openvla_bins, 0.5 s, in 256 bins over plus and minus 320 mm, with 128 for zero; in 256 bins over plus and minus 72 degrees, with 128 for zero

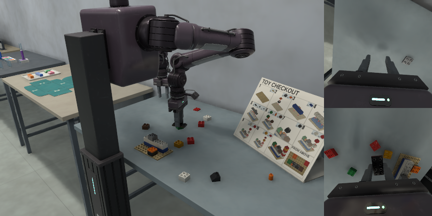R 79 68 1327, 7 93 37, -45 36 -82, 31. L 10 -76 1825, 7 93 36, 83 15 -53, 44. Base. Camera 658, -7 -93 -37

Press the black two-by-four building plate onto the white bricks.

128 128 128 128 128 128 49 128 128 128 128 128 128 103 109 145 109
